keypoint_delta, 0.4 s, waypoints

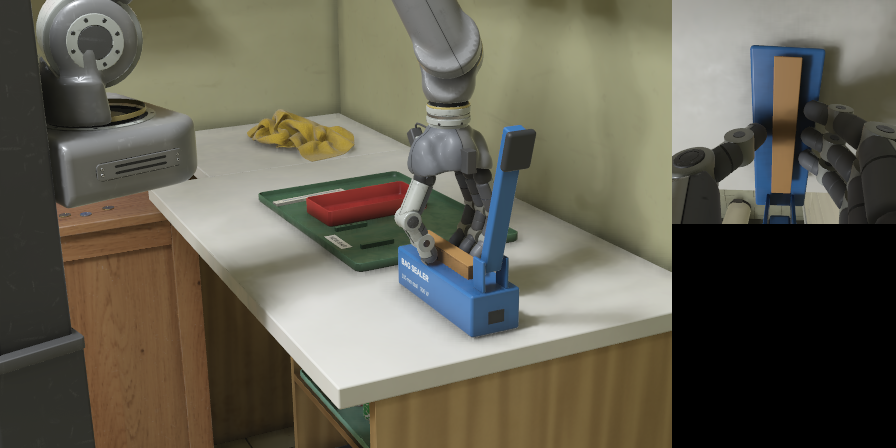R 142 504 1388, 0 100 0, 92 0 38, 36, tips 0 -31 176, 30 29 178, 0 29 178, -30 29 178. Camera 590, -1 32 95, 100 3 0

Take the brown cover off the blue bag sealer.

R501499501514501506484501493t500509500i500491500m500491500r500491500
